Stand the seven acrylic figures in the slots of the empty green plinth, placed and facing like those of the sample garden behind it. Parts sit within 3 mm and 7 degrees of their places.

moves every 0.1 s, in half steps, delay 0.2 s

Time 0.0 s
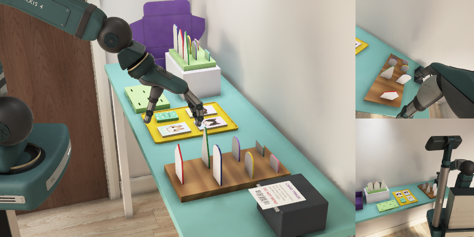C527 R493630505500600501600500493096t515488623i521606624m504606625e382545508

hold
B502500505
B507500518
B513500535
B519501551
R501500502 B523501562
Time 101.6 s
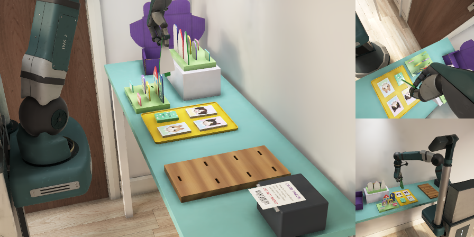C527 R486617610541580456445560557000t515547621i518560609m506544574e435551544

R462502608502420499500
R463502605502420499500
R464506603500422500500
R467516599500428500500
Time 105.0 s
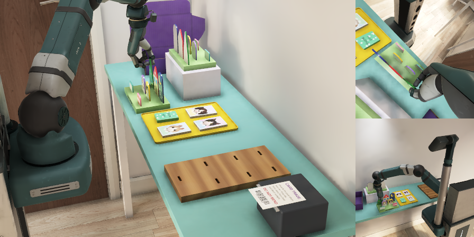C527 R472652657557580519424560474000t515547621i518559608m506544574e436573575

Rt502488504i500499500
Rt503490503
Rt504489502
Rt503494501i500501500
Rt500495501
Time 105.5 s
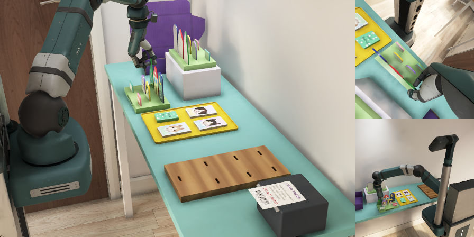C527 R473653657557580519424560474000t518538624i518558608m506544574e436573576

Rt498496500
Rt496496500
hold
Rt498499500
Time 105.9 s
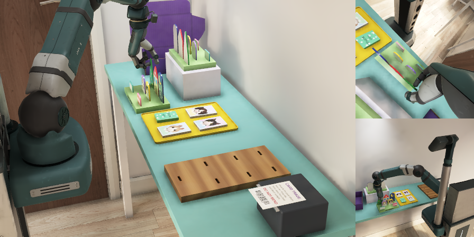C527 R473653657557580519424560474004t518532625i518559608m506544574e436573576

Rt499501500
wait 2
R496500497
R494500496
R495496498
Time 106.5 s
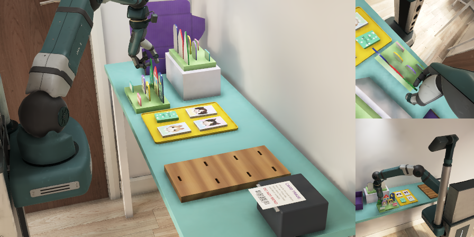C527 R472653657557580519424560474005t515531625i518559608m506544574e436573575

R498490501
R500474500
R500456500
R499440498
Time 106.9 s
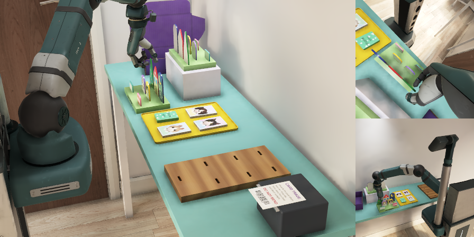C527 R472650657557580519424560474005t515532625i518559608m506544574e436572575

R500432500
R500436500
R500446500
R500462500
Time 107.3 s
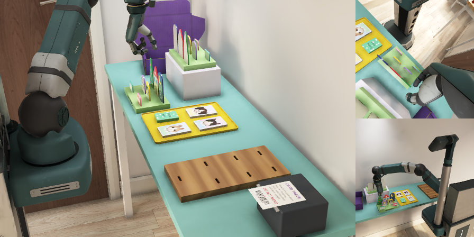C527 R472637656557580519424560474005t515532625i518559608m506544574e435570573

R500480500
hold
R502498499
hold
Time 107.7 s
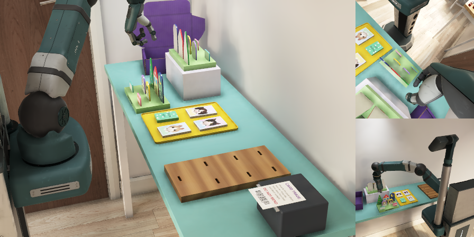C527 R472631656557580519424560474005t515532625i518559608m506544574e435570573

hold
R500496500t501498498i498513501
R499492498t501490493i497521502
R495480489t499482486
R491468478t497484488
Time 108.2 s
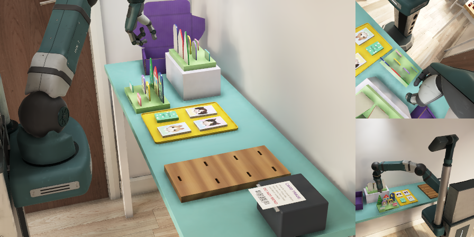C527 R472630656557580519424560474013t516529622i517570609m506544574e435569572

R486462462t498489492
R483464453
R482474451t500499498
R483486457t501500499
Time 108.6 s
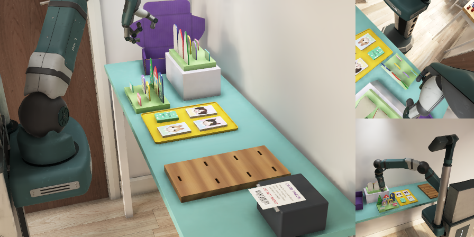C527 R469623649557580519424560474033t514514610i515580610m506544574e432562565

R488496472
R495498485
hold
hold
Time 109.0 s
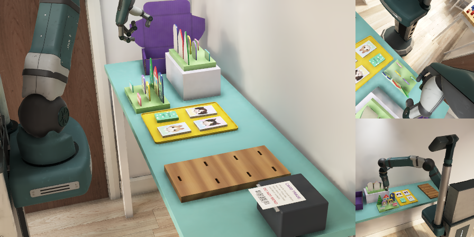C527 R466621643557580519424560474033t515514609i515580610m506544574e430557559

R500500500
hold
hold
hold
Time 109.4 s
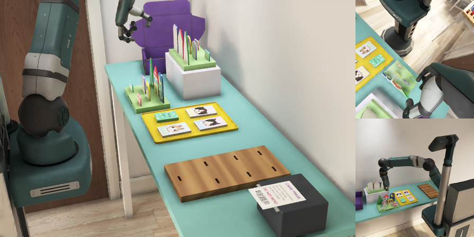C527 R466621642557580519424560474033t515514609i515580610m506544574e430557559

hold
hold
hold
hold
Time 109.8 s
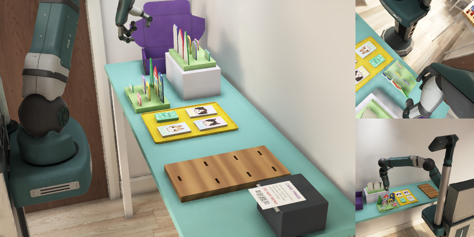C527 R466621642557580519424560474033t515514609i515580610m506544574e430557559

done
